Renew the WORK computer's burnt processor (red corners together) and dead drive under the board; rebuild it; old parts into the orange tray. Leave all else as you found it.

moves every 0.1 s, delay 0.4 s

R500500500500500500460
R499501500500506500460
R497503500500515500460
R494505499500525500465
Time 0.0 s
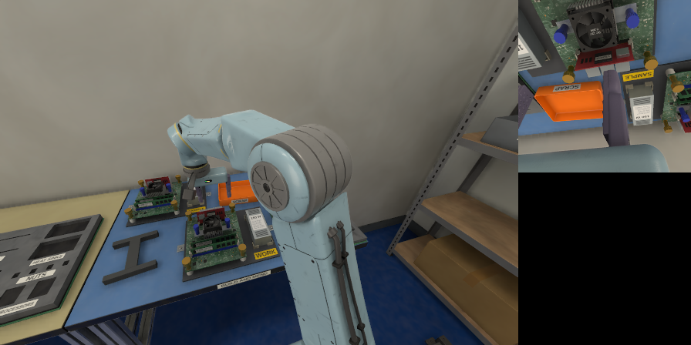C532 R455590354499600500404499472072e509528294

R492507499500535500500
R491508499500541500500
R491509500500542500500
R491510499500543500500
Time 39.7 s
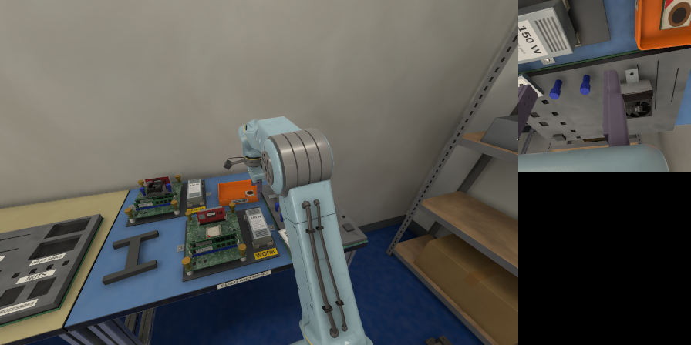C532 R494604393499600500472500596067e512536314

R527515524
R516513514
R506507505
hold
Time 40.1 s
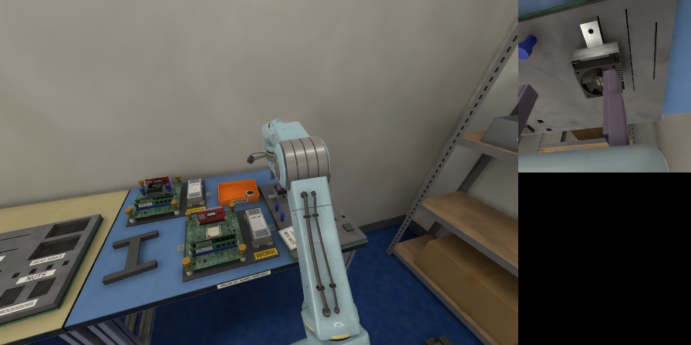C532 R513608410499600500472500596067e518544328

R499500500
hold
hold
hold
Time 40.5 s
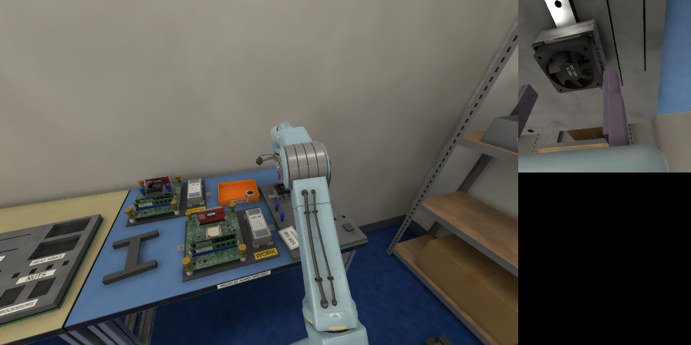C532 R519613415499600500472499596067e521550335

R500508500
R500516500
R500518500
R501516500
R501513498500501500500
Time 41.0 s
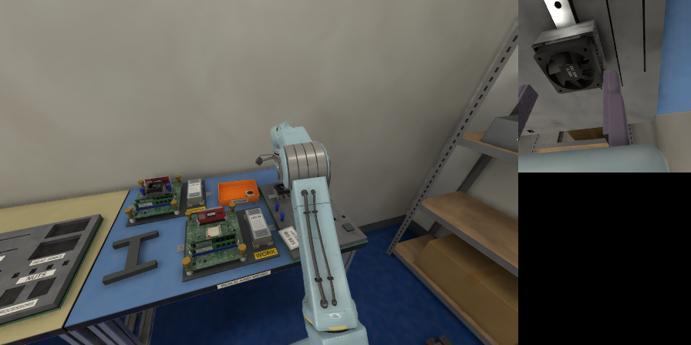C532 R519613415499600500472499596067e521550335

R501510496
hold
R500501499
hold
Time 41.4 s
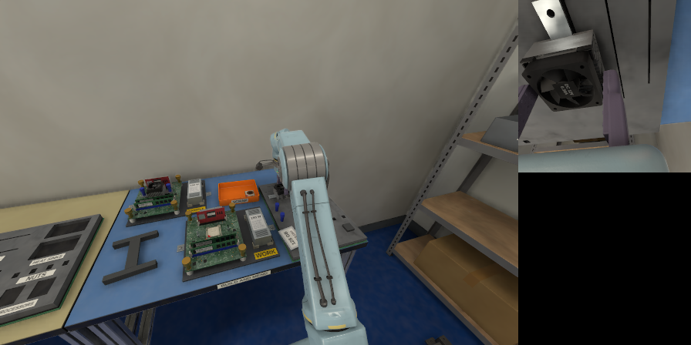C532 R519620416499600500472499596067e521551336

R500500500500500500460
R500500500500500500460
R500500500500500500460
R500500500500500500460
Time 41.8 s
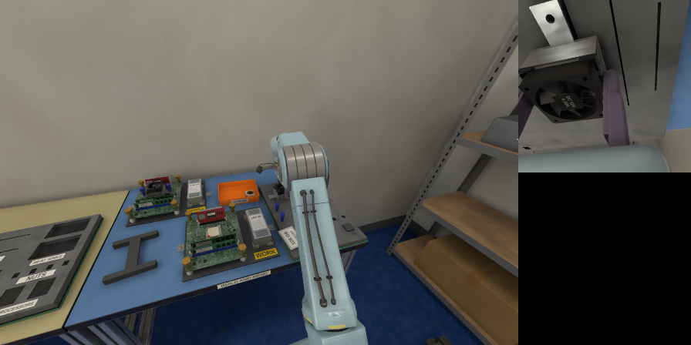C532 R519623414499600500473499596067e521551336

R500500500500500500490
R500500500500500500490
R500500500500500500490
hold
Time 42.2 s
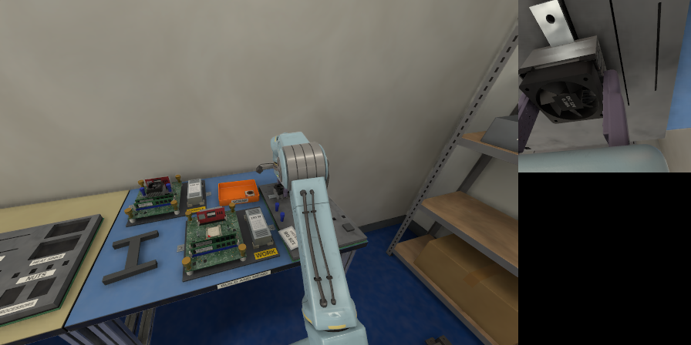C532 R519623414499600500473499596059e521551336

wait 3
R500493500
R499485499
R494475494
R485469488
